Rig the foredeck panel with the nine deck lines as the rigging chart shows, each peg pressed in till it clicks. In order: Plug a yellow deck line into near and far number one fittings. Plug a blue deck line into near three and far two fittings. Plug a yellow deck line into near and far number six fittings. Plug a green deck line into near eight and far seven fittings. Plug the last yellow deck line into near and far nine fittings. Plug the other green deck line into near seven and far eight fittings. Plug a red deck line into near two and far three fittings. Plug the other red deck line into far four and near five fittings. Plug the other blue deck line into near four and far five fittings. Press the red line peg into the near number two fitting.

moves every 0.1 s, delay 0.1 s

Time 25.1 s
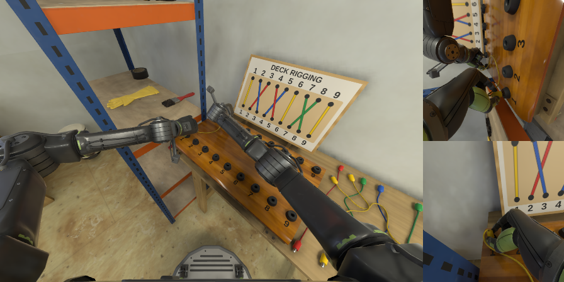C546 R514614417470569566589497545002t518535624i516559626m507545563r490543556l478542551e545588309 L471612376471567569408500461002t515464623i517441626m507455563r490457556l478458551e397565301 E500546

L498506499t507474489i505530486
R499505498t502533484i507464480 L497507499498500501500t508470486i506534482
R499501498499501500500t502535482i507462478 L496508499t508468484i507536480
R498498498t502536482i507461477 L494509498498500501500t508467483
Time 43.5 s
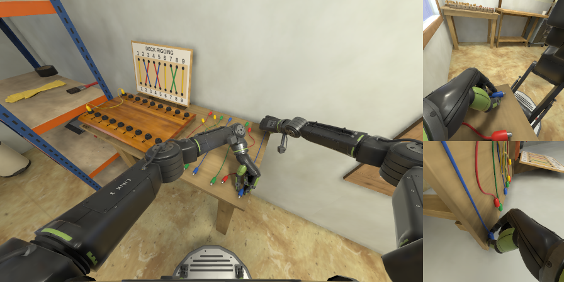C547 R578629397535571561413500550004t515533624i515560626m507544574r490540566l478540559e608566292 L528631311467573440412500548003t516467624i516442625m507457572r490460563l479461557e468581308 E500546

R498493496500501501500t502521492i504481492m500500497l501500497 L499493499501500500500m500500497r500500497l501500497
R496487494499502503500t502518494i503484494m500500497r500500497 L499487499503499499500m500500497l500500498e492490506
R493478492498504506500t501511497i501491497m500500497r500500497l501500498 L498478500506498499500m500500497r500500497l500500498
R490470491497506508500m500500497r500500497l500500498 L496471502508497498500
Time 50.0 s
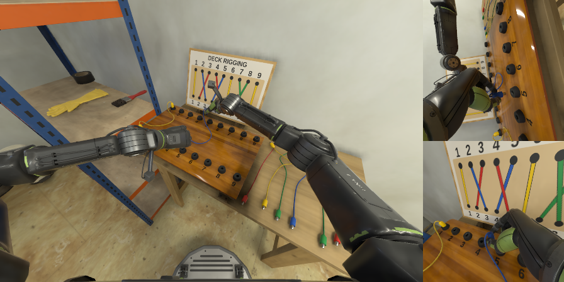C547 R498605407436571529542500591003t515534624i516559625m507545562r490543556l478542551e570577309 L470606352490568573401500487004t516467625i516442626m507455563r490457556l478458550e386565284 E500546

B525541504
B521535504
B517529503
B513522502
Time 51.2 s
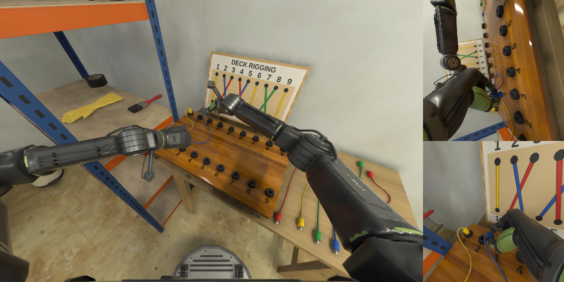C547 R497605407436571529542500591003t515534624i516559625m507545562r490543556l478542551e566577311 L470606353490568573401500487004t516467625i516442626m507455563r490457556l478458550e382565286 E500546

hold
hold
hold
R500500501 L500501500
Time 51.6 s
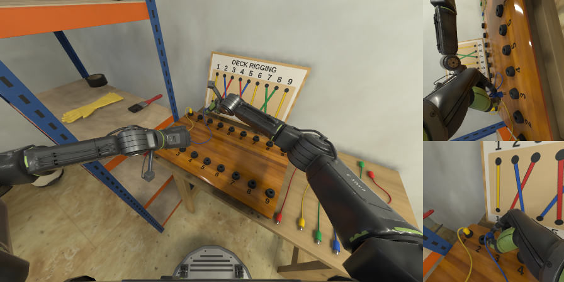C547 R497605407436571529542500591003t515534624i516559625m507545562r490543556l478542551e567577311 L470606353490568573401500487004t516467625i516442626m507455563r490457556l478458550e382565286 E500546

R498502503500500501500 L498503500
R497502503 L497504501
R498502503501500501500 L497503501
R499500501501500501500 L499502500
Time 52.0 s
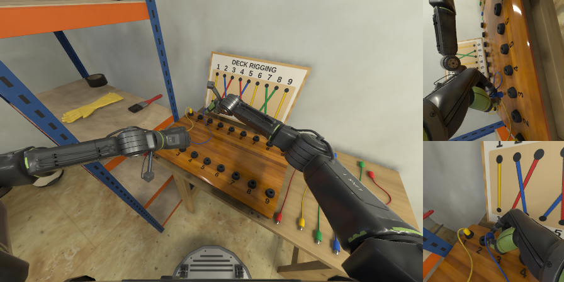C547 R496606409435571529542501591003t515534624i516559625m507545562r490543556l478542551e565577311 L469608353490568573401500487004t516467625i516442626m507455563r490457556l478458550e382566285 E500546

hold
hold
hold
R495500501 L501499499500500499500
R488502504
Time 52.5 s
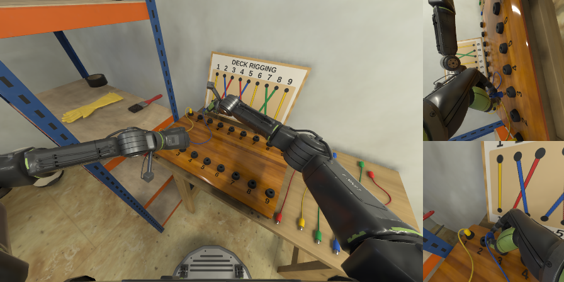C547 R496606409435570530542500591003t515534624i516559625m507545562r490543556l478542551e564578311 L468608353490568573401500487004t516467625i516442626m507455563r490457556l478458550e382566285 E500546

R483503505 L501500499500500499500
R484504505 L501501498
R490504503500500500500 L501502498
R497504501 L501502499
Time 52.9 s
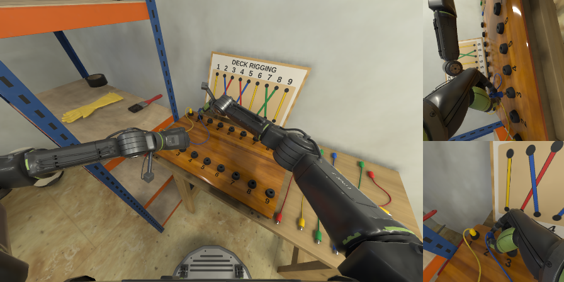C547 R490608412435570530542500591003t515534624i516559625m507545562r490543556l478542551e555577312 L469609353491568573401501487004t516467625i516442626m507455563r490457556l478458550e382567284 E500546

R500504499 L502503499
R501504498 L501503499
R501504498 L501503499
R501503498 L500503499
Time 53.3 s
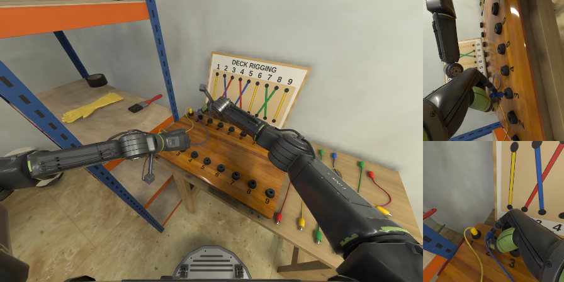C547 R488610413435570530542500591003t515534624i516559625m507545562r490543556l478542551e553578312 L469610353491568573401501487004t516467625i516442626m507455563r490457556l478458550e382568284 E500546

Rt501513496i502488496
R501502499t501515495i502485495 Lt503487495i503515494
Rt501517494i503483494 Lt503484495i503517493
Rt501520493i503481493 Lt503482494i503519492
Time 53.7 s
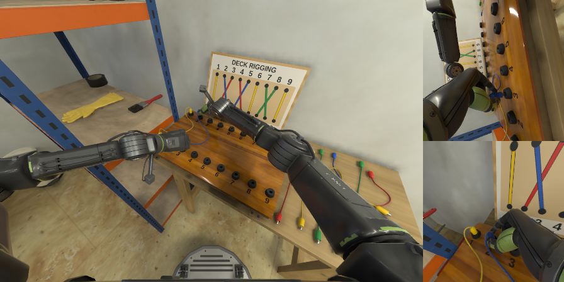C546 R488610413435570530542500591003t515534624i516559625m507545562r490543556l478542551e553578312 L469611353492568573401501487004t515467624i516442626m507455563r490457556l478458550e382568285 E500546

Rt502525490i504476489 Lt504476491i504523489
R501502498499500500500t503530487i506471486 L500502499t505470487i506529485
R500503498 L499503498
R501504499499501500500 L499504498t505470487
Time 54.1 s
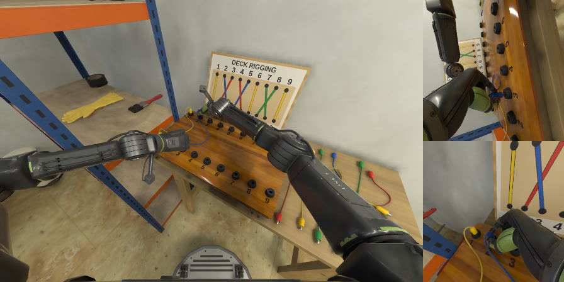C546 R488611413435570529542501591002t515534624i518559625m507545562r490543556l478542551e553578312 L469611354492568573401502487003t515466624i516443625m507455563r490457556l478458550e382568285 E500546

R500507498499503500500 L499505499i506529485
R500508497500507499500 L499506500
R500508497500510499500 L498506500
R500508497499512500500 L498506500
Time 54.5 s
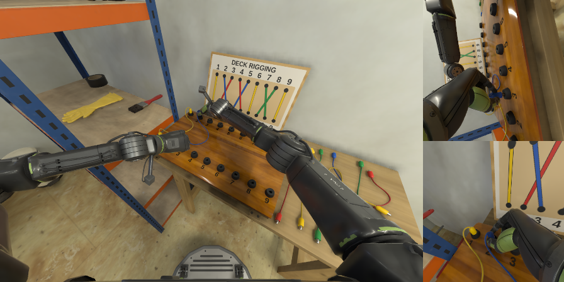C546 R488611413436570533546500589002t515535624i516559625m507545562r490543556l478542551e551579312 L468611353492567573401502487002t513466624i516443625m507455563r490457556l478458550e381569284 E500546

R500508498499512500500 L497507500t508470487
R500507499499508499500
hold
R501507499
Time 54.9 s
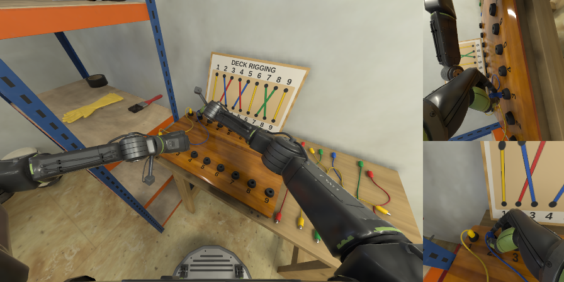C546 R488612413442569542558500581002t516535624i516559625m507545562r490543556l478542551e548580312 L468612354492567574401502488002t513466624i516443625m507455563r490457556l478458550e381569285 E500546

hold
R501507499499500500500t503534484i506468483 Lt509467484i507532483
R501509499499496500500t504536482i507465481 L497506500498499501500t510464482i508534480
R501511499498492499500t504537481i507465480 L496507500498498501500t510463481i508535479
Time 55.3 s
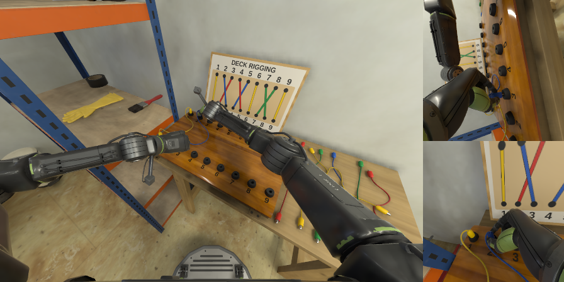C546 R488612413442569542559500581002t516535624i516559625m507545562r490543556l478542551e548580312 L468612354492567574401502488002t514466624i516443625m507455563r490457556l478458550e381569285 E500546

R501512499498489499500e505499501
R500513499498487499500 L496508501
R500514499498485499500 L496508501
R499512499498485500500
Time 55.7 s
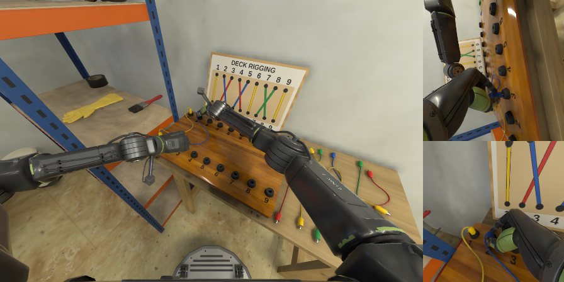C546 R488613413436570533546500589002t517535624i517559625m507545562r490543556l478542551e550579313 L468612354491568573401502487002t514465624i516443625m507455563r490457556l478458550e381569285 E500546

R498512499498485500500 L496508500498499501500
R498512498499486499500
R497512497499491499500
hold
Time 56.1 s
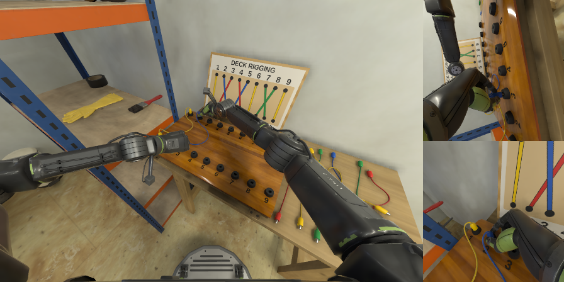C546 R488613414431569519526500596002t519535624i516558625m507545562r490543556l478542551e549578313 L468612354491568573401502487002t514465624i516443625m507455563r490457556l478458550e381569285 E500546

R496511496498498499500
hold
hold
R497510496 L496509500
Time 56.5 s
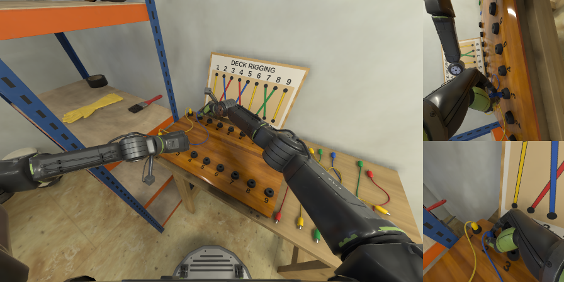C546 R488613414430569517524500597002t519534624i516558624m507545562r490543556l478542551e548578313 L468612354491568573401502487002t514465624i516443625m507455563r490457556l478458550e381569285 E500546

R497509496497498498500 L495510499
R497510496
L494510500
hold
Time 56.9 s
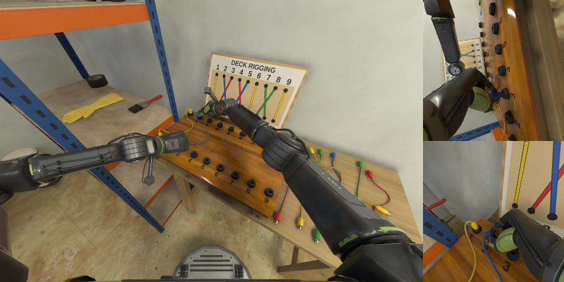C546 R488613414430570516523500597002t519534624i516558624m507545562r490543556l478542551e548577313 L468612354491568573401502487002t514465624i516443625m507454563r490457556l478458550e381569284 E500546

R496511496 L494511500t511464481i508535480
R496512495
L494512501t506464482i508536479
hold
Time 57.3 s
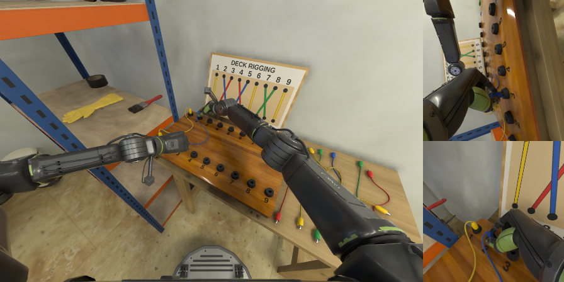C546 R488613414430570516523500597002t519534624i516558625m507545562r490543556l478542551e548577313 L467612354492567573401502487002t515465624i516442625m507454563r490457556l478458550e380569284 E500546

hold
hold
R497509496 L494511501497499502500
R499505497
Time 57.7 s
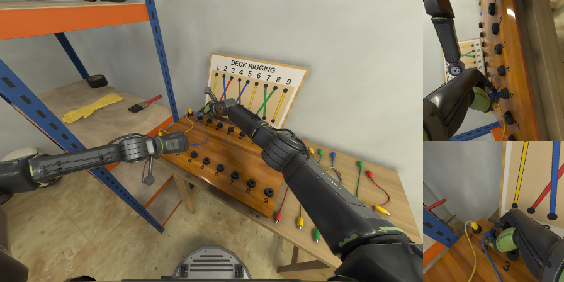C546 R488613414430570516523500597002t519534624i516558625m507545562r490543556l478542551e548577313 L467613354492567573401502487001t513465624i516442625m507454563r490457556l478458550e380569284 E500546

R500502498 L494511501497499502500
R501499499 L494512501
hold
R500499498499500500500 L493513500
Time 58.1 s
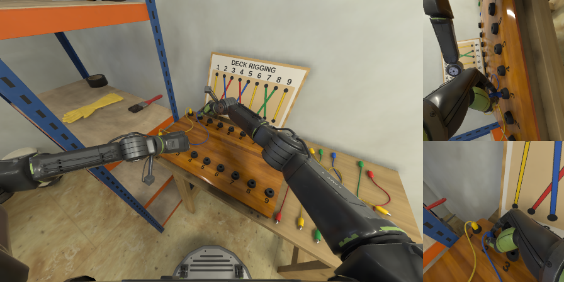C546 R489613414431571515522501597002t518534624i516558625m507545562r490543556l478542551e548577313 L468613354492568573401501488001t512464623i516442626m507454563r490457556l478458550e381569284 E500546

hold
hold
hold
L496504499
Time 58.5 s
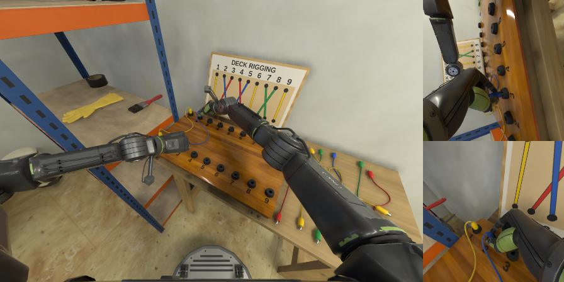C546 R488613413431571515523502597002t518534624i516558625m507545562r490543556l478542551e548577313 L468613354492568573401501488001t512464623i516441626m507454563r490457556l478458550e381569284 E500546

Rt503538481 L499497498498497502500
L500496498
Rt503535483i506469484
Rt503537481i506468482 Lt505465482
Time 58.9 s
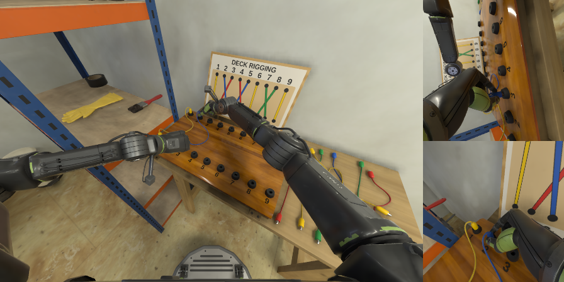C547 R489613413431571514522502597002t518534624i516558624m507545562r490543556l478542551e549576312 L468612353489569571401500485001t514464624i516442626m507454563r490457556l478458550e382568284 E500546

Rt503536482i506469483
Rt502528488i505476489m500500499r500501499l500500499
Rt501520493i503483494
Rt501521492
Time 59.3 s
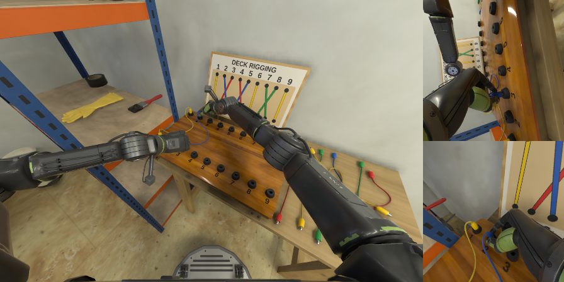C547 R489613413431571514522502597003t518534624i516558625m507545562r490543556l478542551e549577312 L468612352489569571401500485001t514464624i516442626m507454563r490457556l478458550e382568284 E500546

Rt502525490i504479491
Rt501523491i502480492 L499499499
Rt500519494i501483494m500500501 L498502499501501500500
R501500498t502523491i504480492 L498505499502502499500
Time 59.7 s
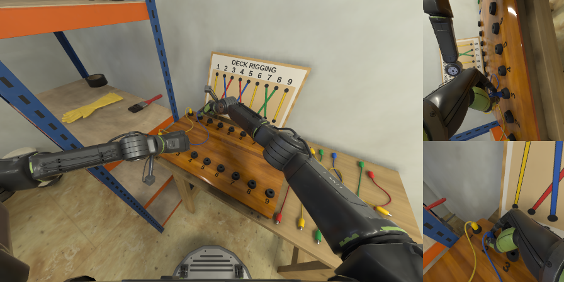C547 R489613413431571514522502597003t518534624i516558625m507545561r490544555l478542550e549577312 L468612352490569572401500486001t514464624i516442626m507454563r490457556l478458550e382568284 E500546

Rt502527489i504476489 L497507499
Rt503530487i505473487 L496508500
Rt501523491i500479490 L495510501
Rt501518493i500483493 L494512501
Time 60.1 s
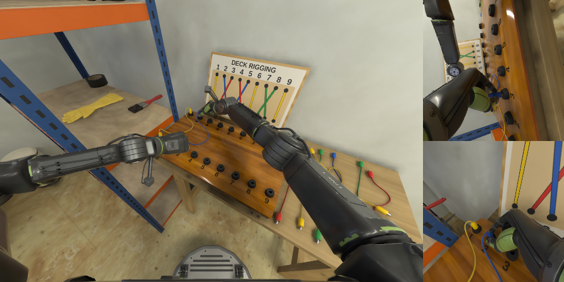C546 R489613413431571514522502597002t517534624i517559625m507545562r490544555l478542550e548577313 L468613353493567574401502488000t511463623i516441626m507454563r490457556l478458550e381569283 E500546

Rt504522491i504479491 L493513501
Rt505525489i505475489 L492513501
Rt505529487i505471486
Rt504532485i505468483
